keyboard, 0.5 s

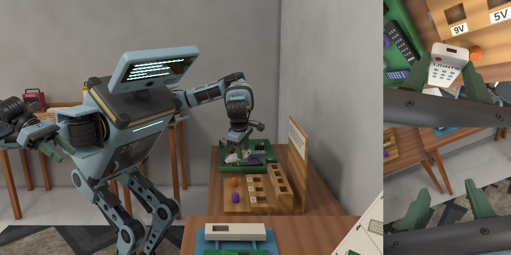R -384 324 871, 77 60 -22, -27 -1 -96, 50. L 185 488 1231, 15 95 28, -62 31 -72, 46. Base. Camera 643, -2 29 96, 100 5 0

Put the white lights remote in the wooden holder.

L> d72 r38 s35 k22 q15 l33 x12
